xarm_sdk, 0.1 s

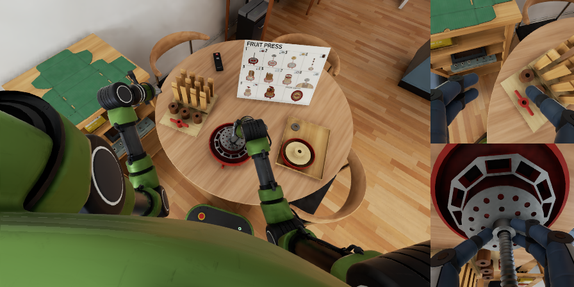R 495 49 848, 0 32 -95, -100 8 3, 23, tips 0 -20 145, 12 20 146, -12 20 146. L 488 440 999, 40 40 -82, 70 -71 0, 65, tips 0 41 145, 12 -41 147, -12 -41 147. Base. Camera 91 19 1619, 41 12 -91, 29 -96 0
right.set_servo_cartesian([495.5, 49.5, 847.9, 178.5, 18.8, -95.0])
right.set_gripper_position(155)
right.move_thumb(0.0, -20.3, 144.6)
right.move_index(11.5, 19.7, 145.8)
right.move_middle(-11.5, 19.9, 146.2)
left.set_servo_cartesian([487.6, 440.0, 998.8, -179.8, -34.7, 44.7])
left.set_gripper_position(436)
left.move_thumb(0.0, 41.3, 145.1)
left.move_index(11.5, -40.5, 146.6)
left.move_middle(-11.5, -40.5, 146.6)
base.move(0.0, 0.0, 0.0)

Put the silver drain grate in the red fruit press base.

right.set_servo_cartesian([495.4, 49.8, 816.2, 178.6, 18.3, -95.0])
right.set_gripper_position(54)
right.move_thumb(0.0, -10.8, 140.9)
right.move_index(11.5, 11.9, 143.1)
right.move_middle(-11.5, 11.0, 143.3)
left.set_servo_cartesian([487.6, 440.2, 998.7, -179.8, -34.8, 44.6])
left.set_gripper_position(438)
left.move_thumb(0.0, 41.5, 145.1)
left.move_index(11.5, -41.3, 146.5)
left.move_middle(-11.5, -41.3, 146.5)
base.move(-0.2, -0.1, 0.0)
